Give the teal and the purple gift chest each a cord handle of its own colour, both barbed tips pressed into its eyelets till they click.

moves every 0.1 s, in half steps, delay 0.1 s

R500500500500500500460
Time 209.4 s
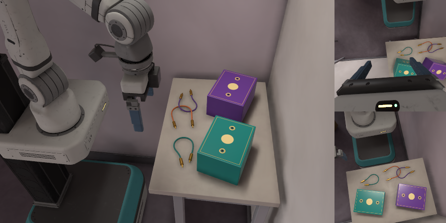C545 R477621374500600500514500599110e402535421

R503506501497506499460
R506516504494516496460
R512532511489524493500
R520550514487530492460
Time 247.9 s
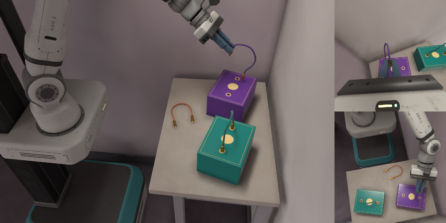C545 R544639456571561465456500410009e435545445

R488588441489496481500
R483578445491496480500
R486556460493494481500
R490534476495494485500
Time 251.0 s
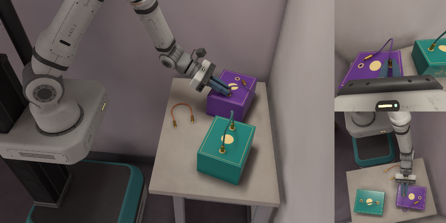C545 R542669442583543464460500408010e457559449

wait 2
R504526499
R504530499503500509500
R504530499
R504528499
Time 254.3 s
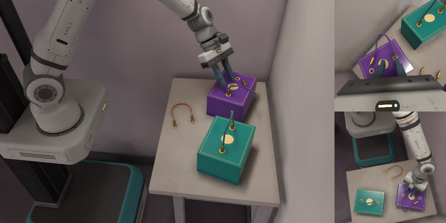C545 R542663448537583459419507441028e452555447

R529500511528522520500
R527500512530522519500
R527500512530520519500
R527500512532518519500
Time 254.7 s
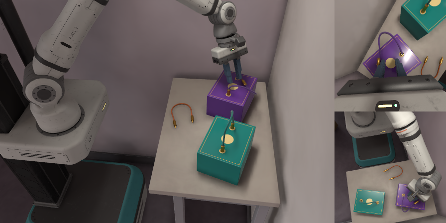C545 R548663451520594473410506456028e459560445

R527500512534516518500
R527500512534516518500
R527498512536516517500
R525500512535516515500
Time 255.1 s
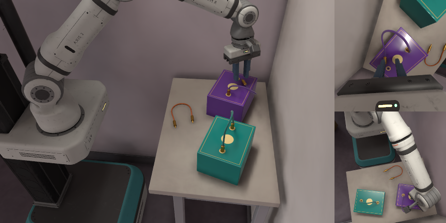C545 R554663453505600494405502468028e467566441

R519500506536516513500
R510500505534514512500
R504498501522510507500
R501498502510504503500
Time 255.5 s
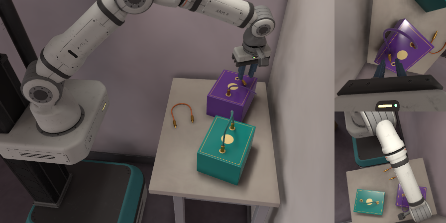C545 R557663455496598518402500478028e473572435

hold
hold
hold
R499518498
R499534498497500499500
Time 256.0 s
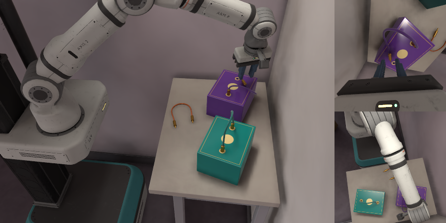C545 R557663455496598520402500479028e473572434

R499540498
R500528500
R500520500
R500516500
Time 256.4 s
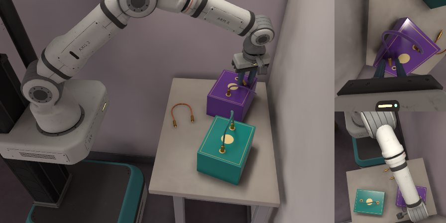C545 R557669455496598519402500479028e475574434

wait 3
R500502500
hold
hold
R500506500
R500510500
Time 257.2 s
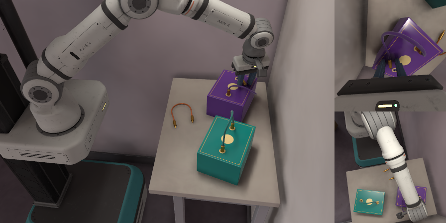C545 R557671455496598519402500479028e476575434

hold
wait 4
R500506500500500500472
R500502500
hold
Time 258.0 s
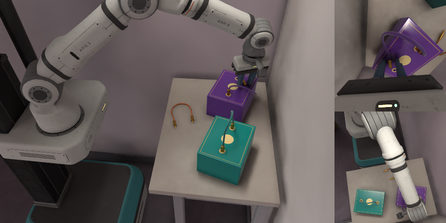C545 R557671455496598519402500479026e476575435

hold
hold
hold
R500500500496498495500
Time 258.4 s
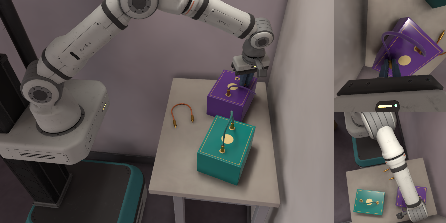C545 R557671455496598519402500479009e476575434

R500496500490494491500
R500492500483490487500
R501486502479488482500
R501482502475486477500
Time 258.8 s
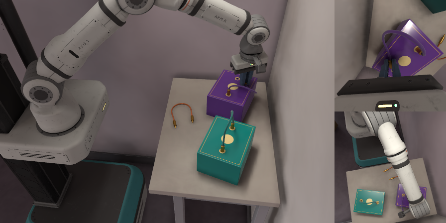C545 R558670455502599511404505474009e474573436

R498482501473484476500
R498482501471482476500
R498482501473482476500
R499484503473482476500
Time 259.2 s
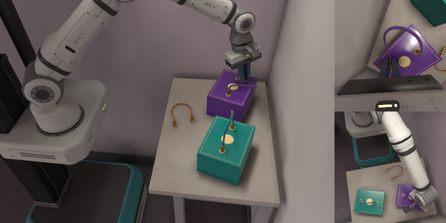C545 R557667455519598493409515461009e467566441

R498486505473482476500
R494488508473482476500
R493490509473482476500
R493490511474480475500
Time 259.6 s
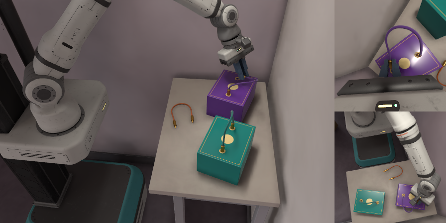C545 R557664456537590479418521447009e461561445

R493490511474480475500
R493488511474480475500
R494488513473478478500
R496490512473478478500
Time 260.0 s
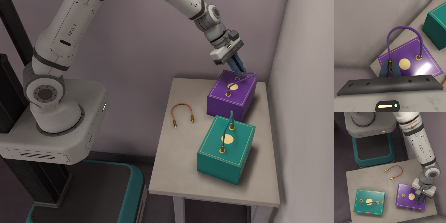C545 R555662458556578470431523432009e456558449

R495490510475478477500
R493490511474478475500
R494488513474478475500
R496488512474480475500
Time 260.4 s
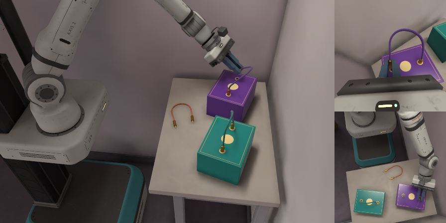C545 R554660461572561467446519418009e453557452

R496490512474480475500
R495494510474482473500
R496498508474482473500
R498504505474484475500
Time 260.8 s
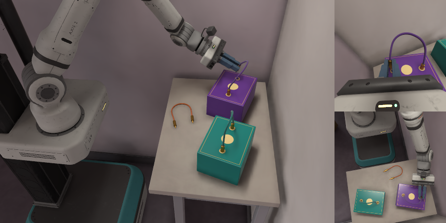C545 R553659463586541469461512409009e453559456

R499508503476486479500
R499510503479488482500
R500506500484490484500
R500502500490494491500
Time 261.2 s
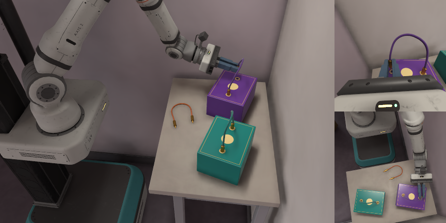C545 R552660464593524473471502404009e458564459

hold
R500500500
hold
hold
R501508497502500506500
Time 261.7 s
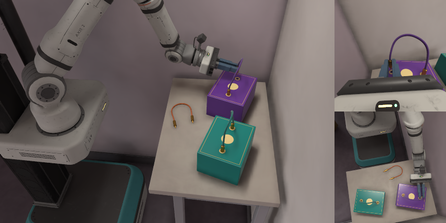C545 R553661464594520474473500404009e460566460

R503518497503500509500
R505522496503500509500
R504522499
R502518499
